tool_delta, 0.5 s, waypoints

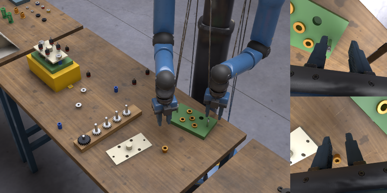R 78 1134 1065, 1 100 0, 97 -1 26, 28. L 291 1132 1102, 1 100 0, 95 -1 -32, 42. Base. Camera 1215, 0 68 73, 100 0 0

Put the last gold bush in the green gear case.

R515305479501500537500 L345373514501500500500 B500500500
